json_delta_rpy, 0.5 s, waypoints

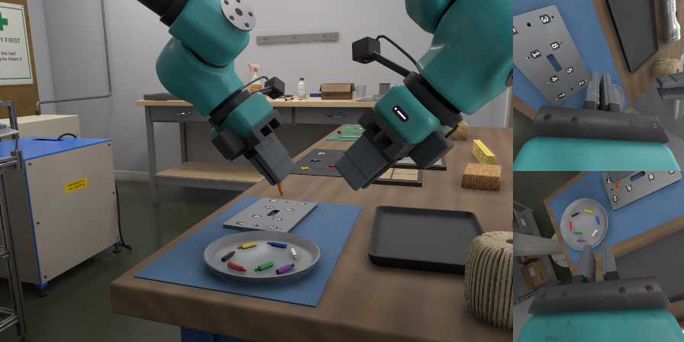R 702 -134 112, -13 67 -73, 99 4 -13, 14. L 747 4 87, 33 -52 -79, -34 -85 42, 4. Camera 249 -349 224, 77 60 -22, 62 -79 -2

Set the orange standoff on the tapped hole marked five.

{"right": {"position": {"x": -7.0, "y": -37.6, "z": 19.6}, "rotation": {"roll": 0.8, "pitch": -4.8, "yaw": 5.3}}, "left": {"position": {"x": 25.0, "y": 1.3, "z": -23.1}, "rotation": {"roll": 22.0, "pitch": -9.0, "yaw": -34.2}, "grip": 0.00}}
